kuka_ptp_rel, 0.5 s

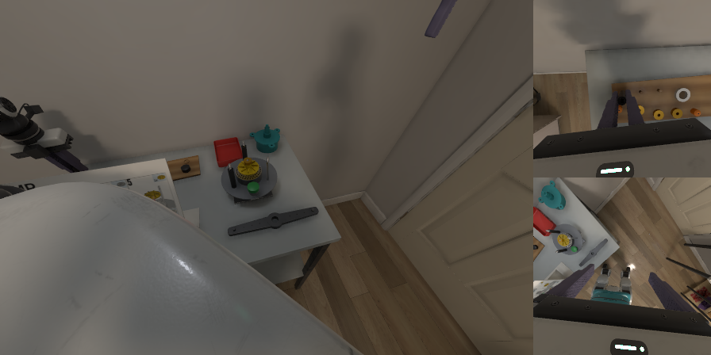R joints 147 -3 -124 45 153 -110 42, 439 -31 1335, 0 0 -100, 0 -100 0, 128. L joints 88 107 -106 45 105 -68 -8, 115 853 906, 10 14 -98, 83 -56 0, 17. Torso joints 396. Base. Head 35 48. Camera 135 45 1364, 55 38 -74, 57 -82 0

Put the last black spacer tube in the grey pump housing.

L: PTP_REL {A1 -2.60, A2 1.42, A3 6.64, A4 2.21, A5 -3.06, A6 -3.08, A7 1.48}
L: GRIP(8.9)
